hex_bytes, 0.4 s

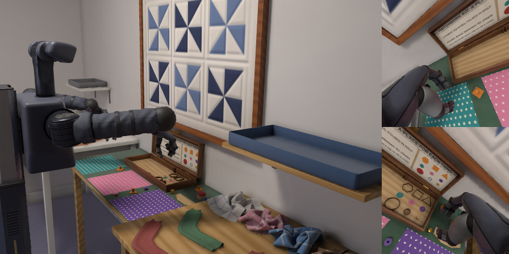R -112 517 1632, 0 100 0, 84 1 54, 31, tips 15 25 124, 24 70 125, 6 70 125, -10 40 66, -21 39 59. L -436 526 1945, 0 100 0, -67 0 -74, 31, tips 15 -25 124, 24 -70 125, 6 -70 125, -10 -40 66, -21 -39 59. Base. Camera 705, 0 23 97, 100 -1 0

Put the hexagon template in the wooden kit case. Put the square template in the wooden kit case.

6A59B7966800800800A728008008008008008008008008008007FF80F8008008008DC7A49597FB808705A5F80080080080080080080080080080180180F800800800800800800
